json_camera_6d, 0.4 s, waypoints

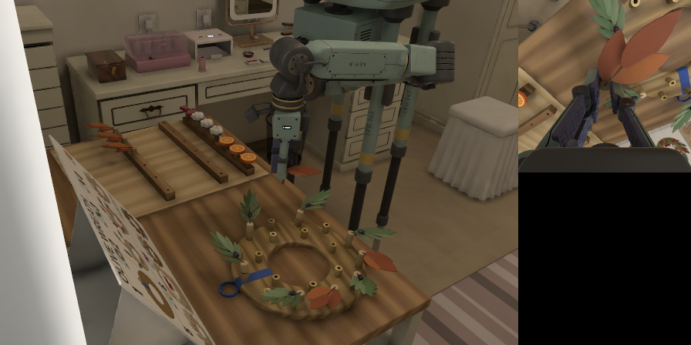R 49 -8 1024, -5 85 52, -1 52 -85, 14. Base. Camera 672, 5 -85 -52
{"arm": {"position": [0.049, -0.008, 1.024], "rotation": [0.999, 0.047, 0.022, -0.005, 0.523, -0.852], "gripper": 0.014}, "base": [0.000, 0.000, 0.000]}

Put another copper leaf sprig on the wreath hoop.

{"arm": {"position": [0.140, 0.036, 0.992], "rotation": [0.850, -0.239, 0.469, 0.524, 0.469, -0.711], "gripper": 0.000}, "base": [0.000, 0.000, 0.000]}
